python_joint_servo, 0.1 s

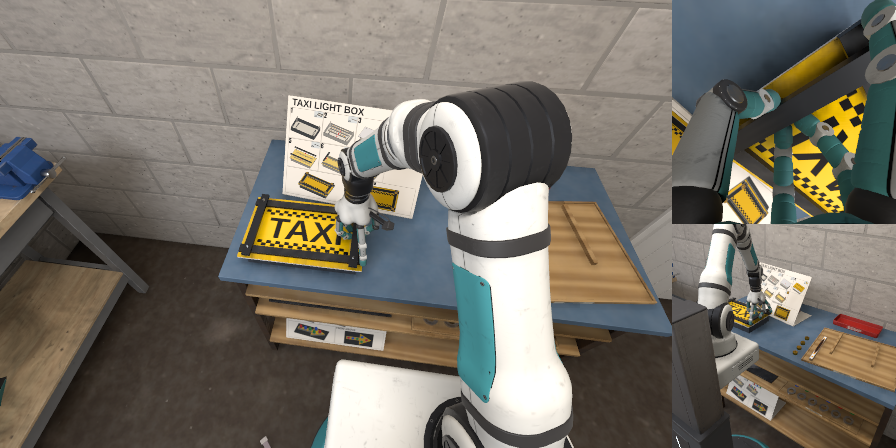R joints -25 32 106 -2 42 -64, 531 217 74, 0 -2 -100, -1 100 -2, 19, tips 0 -19 146, 90 -29 145, 11 13 146, -10 13 146, -89 -29 145. Torso joints 718. Base. Head 8 53. Camera 16 199 796, 59 8 -80, 14 -99 0
arm.servo_j([-0.441, 0.560, 1.856, -0.032, 0.731, -1.112])
arm.gripper.move(0.019)
arm.move_thumb(0.000, -0.019, 0.146)
arm.move_index(0.090, -0.029, 0.145)
arm.move_middle(0.011, 0.013, 0.146)
arm.move_ring(-0.010, 0.013, 0.146)
arm.move_little(-0.089, -0.029, 0.145)
torso.move(0.718)
base.move(0.000, 0.000, 0.000)
head.move(0.140, 0.926)

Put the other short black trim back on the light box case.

arm.servo_j([-0.440, 0.561, 1.856, -0.030, 0.729, -1.114])
arm.gripper.move(0.004)
arm.move_thumb(0.000, -0.004, 0.137)
arm.move_index(0.089, -0.028, 0.145)
arm.move_middle(0.009, 0.004, 0.142)
arm.move_ring(-0.007, 0.004, 0.141)
arm.move_little(-0.089, -0.028, 0.145)
head.move(0.138, 0.926)
